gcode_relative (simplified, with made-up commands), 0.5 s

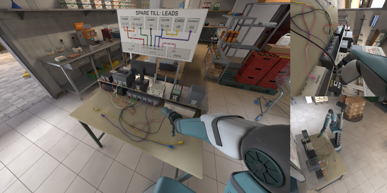R 494 311 204, 78 -5 -63, 15 98 11, 2, tips 15 33 124, 17 63 126, 6 38 70. Base. Head 32 42. Camera 11 218 766, 63 40 -67, 54 -84 0

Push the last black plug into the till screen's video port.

G91 G1 X-14.1 Y108.0 Z-0.6 A-0.3 B-0.5 C9.1 S0.0
